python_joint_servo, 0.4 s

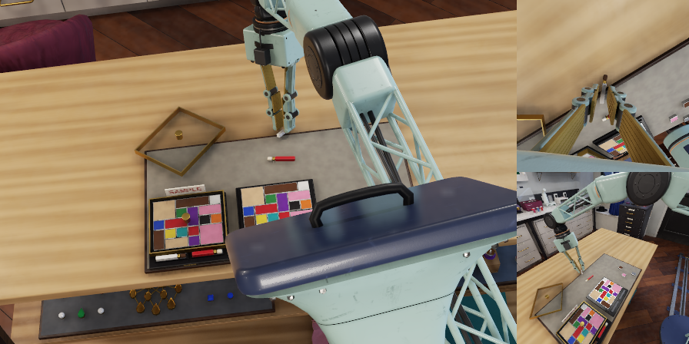R joints -14 73 45 5 85 -128, 937 253 841, -39 0 -92, -59 -76 26, 20. Torso joints 155. Base. Camera -291 300 2301, 60 1 -80, -9 -99 -8
arm.servo_j([-0.240, 1.272, 0.785, 0.090, 1.481, -2.229])
arm.gripper.move(0.020)
torso.move(0.155)
base.move(0.000, 0.000, 0.000)

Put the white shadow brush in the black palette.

arm.servo_j([-0.240, 1.270, 0.798, 0.090, 1.469, -2.230])
